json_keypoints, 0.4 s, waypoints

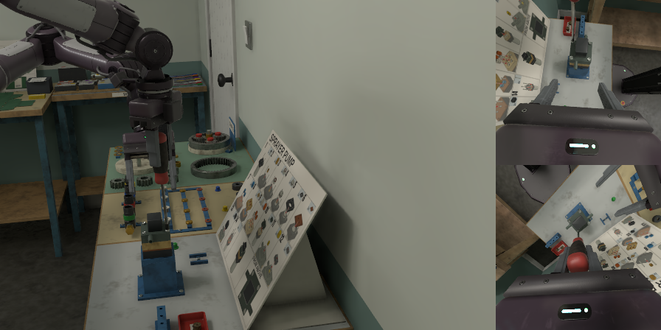R 485 41 295, 0 1 -100, 52 85 1, 29. L 455 167 188, 4 -57 -82, -100 -7 0, 78. Base. Camera 548 -1034 646, 9 94 -33, 99 -11 -3
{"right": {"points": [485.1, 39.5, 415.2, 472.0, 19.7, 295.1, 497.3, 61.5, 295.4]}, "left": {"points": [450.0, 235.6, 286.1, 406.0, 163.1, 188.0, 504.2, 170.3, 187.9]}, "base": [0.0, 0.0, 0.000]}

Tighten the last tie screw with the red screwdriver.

{"right": {"points": [484.7, 40.4, 411.3, 475.4, 38.5, 291.3, 494.7, 43.8, 291.4]}, "base": [-0.1, 0.1, 0.000]}
